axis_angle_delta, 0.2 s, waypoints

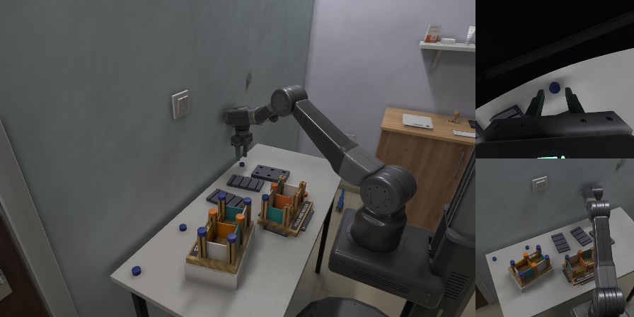R 709 -339 52, 0 0 -100, -27 -96 0, 41. Base. Camera 121 838 747, 41 -78 -47, -89 -46 1

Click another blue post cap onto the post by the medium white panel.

position: -0.1 0.1 -0.5
base: 0.0 0.0 0.0
